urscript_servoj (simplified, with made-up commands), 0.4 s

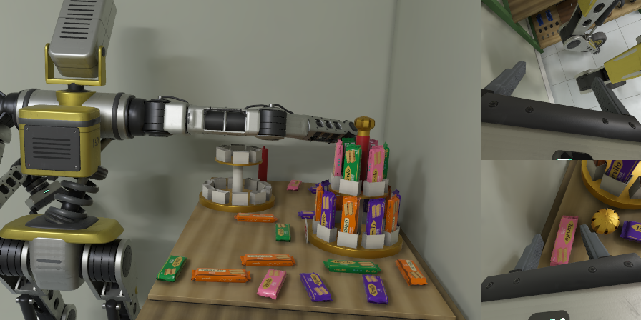R joints 76 92 -89 44 -124 93 105, 101 -818 924, -62 -33 -71, -48 88 0, 62. L joints -25 7 1 134 48 -105 71, 211 112 749, -5 -62 -78, -82 47 -32, 110. Torso joints 359. Base. Camera -1302 -509 1292, 98 5 -20, 6 -100 4
right: servoj([1.3322, 1.6105, -1.5574, 0.7677, -2.1621, 1.6190, 1.8275])
right: rq_move(111)
left: servoj([-0.4387, 0.1256, 0.0243, 2.3430, 0.8339, -1.8280, 1.2362])
left: rq_move(0)
set_torso([0.359])
set_base([0.000, 0.000, 0.0000])

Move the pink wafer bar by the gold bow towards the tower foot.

right: servoj([1.2657, 1.5937, -1.6232, 0.7619, -2.0676, 1.5393, 1.8745])
set_base([0.000, 0.000, -0.0003])
